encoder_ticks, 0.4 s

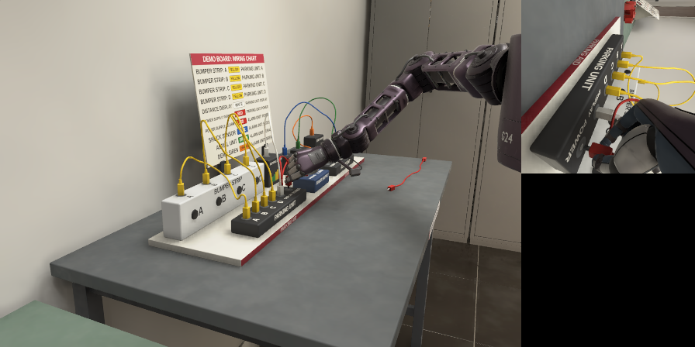R joints 44 93 -83 113 -30 -23 56, 442 -436 78, 57 -54 -61, 71 70 4, 2, tips 13 28 104, 14 49 105, 5 38 53, -9 35 47, -18 35 43. Torso joints 670. Base. Camera 594 680 396, -6 -96 -26, -100 7 -1
2545,3109,1107,3331,1708,1783,2681,2,13,28,104,14,49,105,5,38,53,-9,35,47,-18,35,43,670,0,0,2048

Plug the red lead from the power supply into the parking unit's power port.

2541,3099,1098,3320,1678,1778,2707,0,14,40,100,15,39,102,5,38,53,-9,35,47,-18,34,43,670,0,0,2048
